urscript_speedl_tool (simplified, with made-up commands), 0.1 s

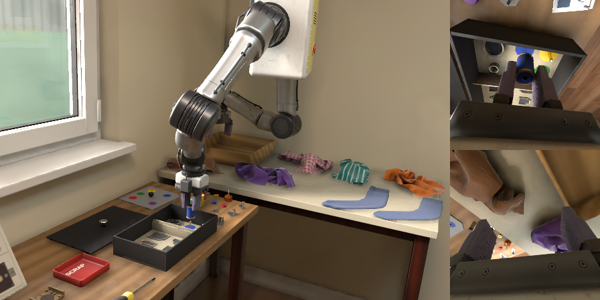R -3 440 1904, -1 100 0, 79 1 61, 94. L -77 550 1345, 0 100 0, 90 0 -44, 26. Base. Camera 638, 2 26 97, 100 -6 0

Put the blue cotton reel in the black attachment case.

right: speedl(in_tool([0.000, 0.000, 0.000, 0.00, 0.00, 0.00]), a=5)
right: rq_move(0)
left: speedl(in_tool([-0.005, -0.005, 0.052, 0.00, 0.00, 0.00]), a=5)
left: rq_move(255)
set_base([0.000, 0.000, 0.00])
